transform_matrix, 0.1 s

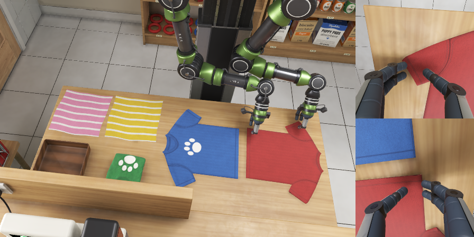R 249 186 41, 0 0 -100, -100 8 0, 28, tips 0 -23 146, 12 22 147, -12 22 147. L 197 417 41, 0 0 -100, 100 -8 0, 32, tips 0 25 146, 12 -24 146, -12 -24 146. Base. Camera 1111 -173 1356, -56 -1 -83, -7 100 4
right matrix: -0.081 -0.997 0.001 0.249 -0.997 0.081 -0.003 0.186 0.003 -0.001 -1.000 0.041; gripper: 0.028; thumb: 0.000 -0.023 0.146; index: 0.012 0.022 0.147; middle: -0.012 0.022 0.147
left matrix: 0.076 0.997 -0.003 0.197 0.997 -0.076 -0.001 0.417 -0.001 -0.002 -1.000 0.041; gripper: 0.032; thumb: 0.000 0.025 0.146; index: 0.012 -0.024 0.146; middle: -0.012 -0.024 0.146
base: 0.000 0.000 0.000

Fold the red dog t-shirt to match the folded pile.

right matrix: -0.081 -0.997 0.000 0.248 -0.997 0.081 -0.001 0.187 0.001 0.000 -1.000 0.031; thumb: 0.000 -0.023 0.145
left matrix: 0.075 0.997 -0.005 0.195 0.997 -0.075 0.001 0.418 0.001 -0.005 -1.000 0.031
